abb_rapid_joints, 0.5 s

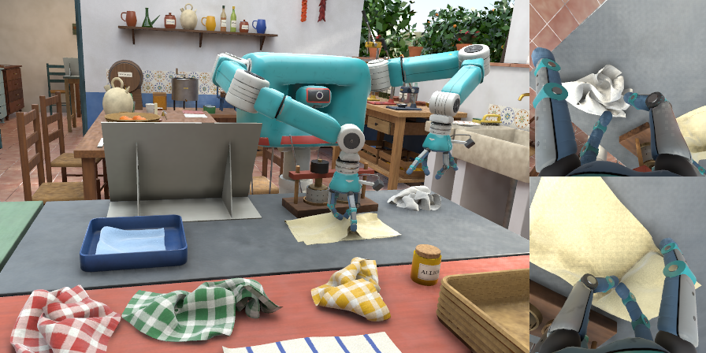R joints 84 26 -93 77 -89 69 -16, 482 -65 37, -1 0 -100, -10 -99 0, 0, tips 0 -7 121, 75 0 122, 0 4 119, -75 0 122. L joints 90 72 -101 119 -86 65 68, 387 289 117, -3 0 -100, 99 11 -3, 27, tips 0 20 123, 95 0 110, 0 -20 123, -96 0 109. Torso joints 474. Base. Camera 1489 -644 452, -91 32 -26, 32 95 4
T_ROB_R: MoveAbsJ [83.8,25.5,-92.5,77.1,-89.4,69.1,-16.3], vmax, fine, tool0;
T_ROB_R: g_MoveTo 0.0;
T_ROB_R: Set_thumb [0.0,-7.3,120.6];
T_ROB_R: Set_index [75.2,0.0,121.8];
T_ROB_R: Set_middle [0.0,4.4,118.7];
T_ROB_R: Set_ring [-75.2,0.0,121.6];
T_ROB_L: MoveAbsJ [90.1,72.4,-101.0,119.4,-86.4,65.3,68.3], vmax, fine, tool0;
T_ROB_L: g_MoveTo 27.3;
T_ROB_L: Set_thumb [0.0,20.4,122.9];
T_ROB_L: Set_index [94.8,0.0,109.9];
T_ROB_L: Set_middle [0.0,-20.3,123.2];
T_ROB_L: Set_ring [-95.6,0.0,108.6];
Set_torso [474.1];
Set_base [0.0,0.0,0.0];

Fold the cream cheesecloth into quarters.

T_ROB_R: MoveAbsJ [81.8,23.9,-93.5,74.6,-90.7,67.5,-17.0], vmax, fine, tool0;
T_ROB_R: Set_thumb [0.0,15.2,102.1];
T_ROB_R: Set_index [75.7,0.0,122.1];
T_ROB_R: Set_middle [0.0,-24.4,91.2];
T_ROB_R: Set_ring [-74.8,0.0,121.7];
T_ROB_L: g_MoveTo 27.5;
T_ROB_L: Set_thumb [0.0,21.1,122.6];
T_ROB_L: Set_index [96.3,0.0,108.3];
T_ROB_L: Set_middle [0.0,-20.8,123.0];
T_ROB_L: Set_ring [-95.9,0.0,108.3];
